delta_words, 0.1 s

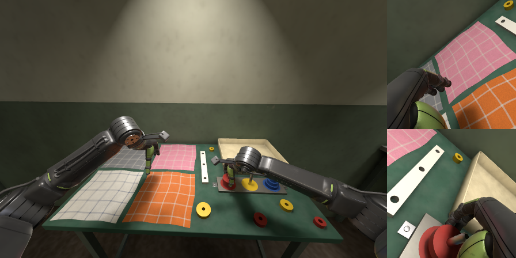R 163 463 435, -1 100 0, 3 0 100, 48, tips 16 15 124, 24 78 125, 7 78 125, -10 43 56, -22 42 51. L -170 358 426, 0 100 0, -4 0 -100, 96, tips 15 12 123, 21 -106 124, 4 -106 125, -13 -107 122, -28 -104 102. Base. Camera 1310, 0 44 90, 100 0 0

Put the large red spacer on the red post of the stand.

R left 1 down 5 close 15t502521496i499489498m500490498r500499500l501499501 L right 0 tipaway 0 B500500500
